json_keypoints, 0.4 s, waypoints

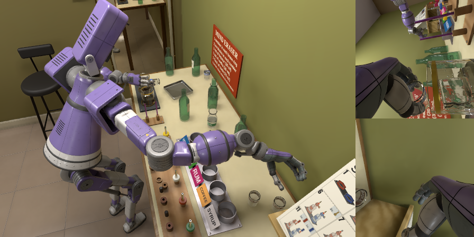R 322 -853 201, -29 -81 -50, 94 -34 1, 64, tips 15 7 124, 21 87 125, 4 86 125, -13 87 121. L 431 38 150, 85 -45 -26, 32 85 -42, 33, tips 15 -21 124, 24 -70 125, 6 -69 125, -10 -43 56. Base. Camera -255 -922 956, 49 54 -69, 71 -70 -4
{"right": {"points": [357.5, -755.2, 261.2, 282.6, -838.4, 200.8, 361.8, -867.4, 201.4], "thumb": [15.3, 7.1, 124.3], "index": [21.3, 86.5, 125.2], "middle": [4.3, 86.3, 124.9], "ring": [-12.6, 86.5, 121.1]}, "left": {"points": [328.2, 92.0, 181.2, 439.2, 60.5, 138.9, 422.2, 15.3, 161.4], "thumb": [15.2, -20.9, 124.3], "index": [24.3, -69.7, 125.4], "middle": [6.3, -68.7, 125.1], "ring": [-10.0, -43.0, 55.8]}, "base": [0.0, 0.0, 0.000]}

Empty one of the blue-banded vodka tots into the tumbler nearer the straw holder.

{"right": {"points": [357.5, -755.2, 261.2, 282.5, -838.4, 200.8, 362.0, -867.5, 201.4], "thumb": [15.8, 7.2, 124.3], "index": [21.2, 86.8, 124.9], "ring": [-12.5, 86.7, 121.2]}, "left": {"points": [347.6, 81.8, 227.1, 439.3, 51.1, 153.4, 431.5, 16.1, 168.5], "thumb": [17.2, -52.9, 114.3], "index": [21.8, -52.3, 120.5], "middle": [5.8, -53.1, 119.2], "ring": [-9.9, -43.1, 55.7]}}
